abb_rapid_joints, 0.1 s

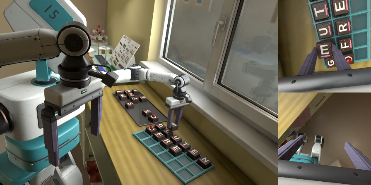R joints 155 28 -125 83 -36 102 -138, 401 -183 369, 0 0 -100, 0 -100 0, 128. L joints 87 75 -78 87 -92 99 -17, 443 496 89, 0 1 -100, -48 -88 -1, 45. Torso joints 276. Base. Camera 717 -503 726, -41 81 -42, 87 49 10
T_ROB_R: MoveAbsJ [155.4,27.5,-125.4,82.9,-36.5,101.6,-137.6], vmax, fine, tool0;
T_ROB_R: g_MoveTo 128.0;
T_ROB_L: MoveAbsJ [87.1,74.9,-77.8,86.9,-91.6,99.5,-17.0], vmax, fine, tool0;
T_ROB_L: g_MoveTo 44.9;
Set_torso [275.8];
Set_base [0.0,0.0,0.0];

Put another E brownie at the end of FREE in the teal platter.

T_ROB_R: MoveAbsJ [155.4,27.6,-125.4,83.1,-36.5,101.4,-137.5], vmax, fine, tool0;
T_ROB_L: MoveAbsJ [87.7,72.0,-78.6,86.0,-91.6,99.1,-5.6], vmax, fine, tool0;
T_ROB_L: g_MoveTo 44.7;
Set_base [-0.1,0.0,0.0];
